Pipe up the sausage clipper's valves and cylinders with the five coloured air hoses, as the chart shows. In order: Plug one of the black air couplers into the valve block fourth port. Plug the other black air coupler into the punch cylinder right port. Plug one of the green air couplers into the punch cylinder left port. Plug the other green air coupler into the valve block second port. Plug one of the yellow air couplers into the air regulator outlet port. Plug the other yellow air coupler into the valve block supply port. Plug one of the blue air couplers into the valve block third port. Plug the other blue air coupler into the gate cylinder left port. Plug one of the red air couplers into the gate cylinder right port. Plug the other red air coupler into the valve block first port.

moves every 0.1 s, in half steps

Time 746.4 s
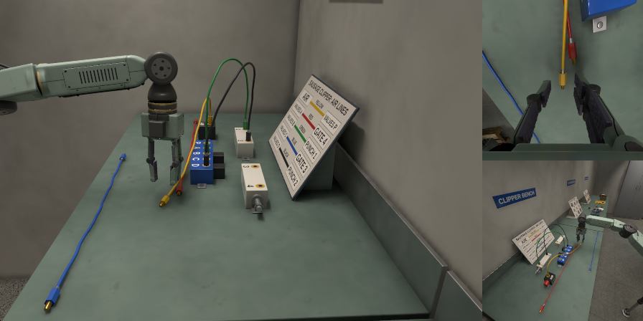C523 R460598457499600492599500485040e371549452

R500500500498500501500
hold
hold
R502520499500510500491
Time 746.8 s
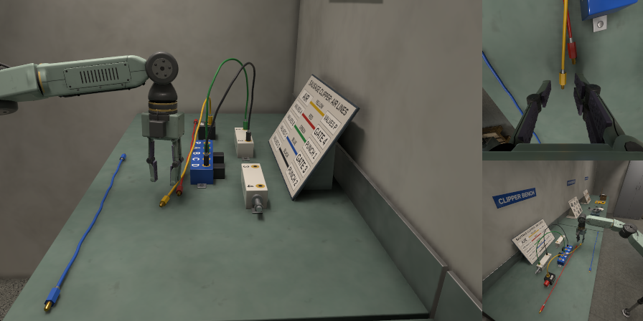C523 R460598457498600491599500485040e372549452

R503538501500520500500
R503550501500520500500
R503546501500512500500
R500536500
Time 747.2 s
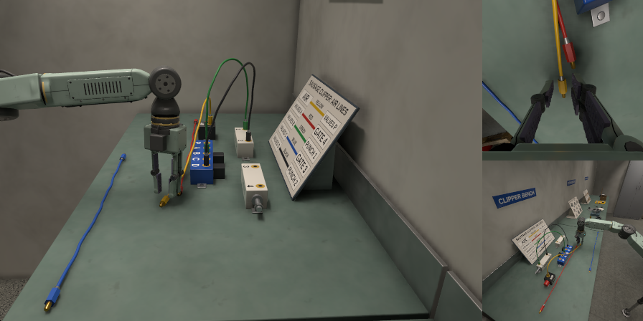C523 R460607458497600492596500473031e372553451

R499526498
R499512498
hold
hold
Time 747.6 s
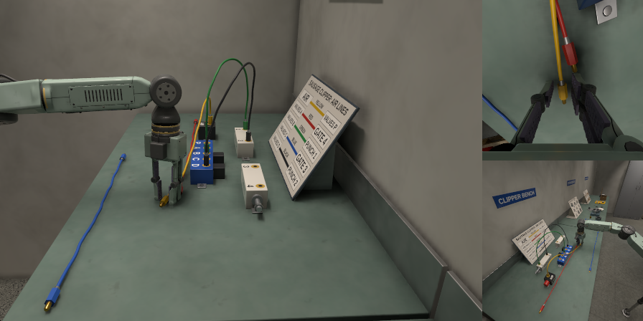C523 R460610457497600492596500472031e372554450

R500500500499500498470
hold
R500500500500500500500
hold
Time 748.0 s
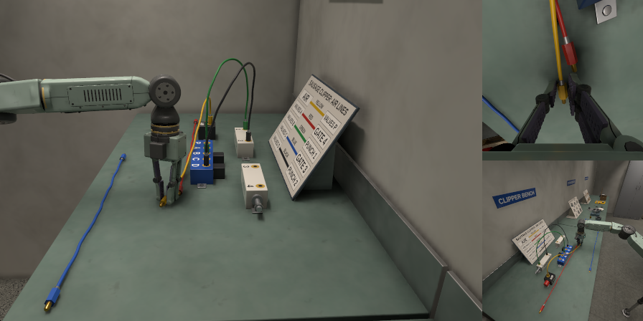C523 R460610457498600491596500472016e372554449

hold
hold
hold
hold
